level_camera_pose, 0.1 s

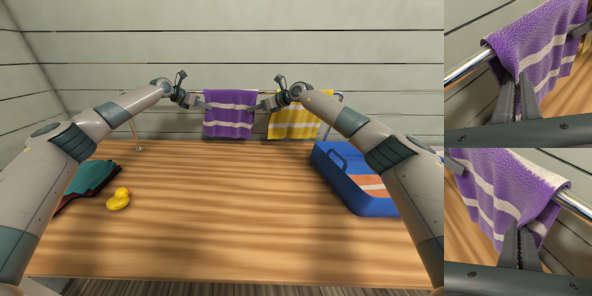R 144 245 757, -61 47 64, 72 0 70, 3. L -70 231 764, 64 47 61, 70 -1 -72, 8. Base. Head 0 32. Camera 511, 0 53 85, 100 0 0
R536561439439547564572500570003 L482558441564547561570499428008 B500500500 E500500

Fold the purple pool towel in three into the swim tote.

R536561439439547564572500569000 L482558441564547561570499428003
